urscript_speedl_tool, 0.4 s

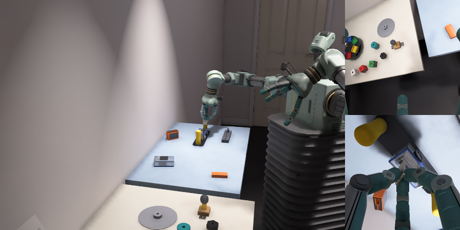R 191 564 1809, -16 98 8, 7 9 -99, 3, tips 0 -10 147, 8 5 146, -7 5 146. L 358 306 1131, -77 63 4, 7 2 100, 142, tips 0 82 147, 71 -41 147, -71 -41 147. Base. Camera 1483, 0 29 96, 100 1 0

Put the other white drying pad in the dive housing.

speedl(in_tool([-0.026, -0.012, 0.012, -0.04, 0.28, 0.59]), a=5) # right
rq_move(255) # right
set_thumb([0.000, 0.000, 0.000]) # right
set_index([0.000, 0.000, 0.000]) # right
set_middle([0.000, 0.000, 0.000]) # right
speedl(in_tool([0.000, 0.000, 0.000, 0.00, 0.00, 0.00]), a=5) # left
rq_move(0) # left
set_thumb([0.000, 0.000, 0.000]) # left
set_index([0.000, 0.000, 0.000]) # left
set_middle([0.000, 0.000, 0.000]) # left
set_base([0.000, 0.000, 0.000])
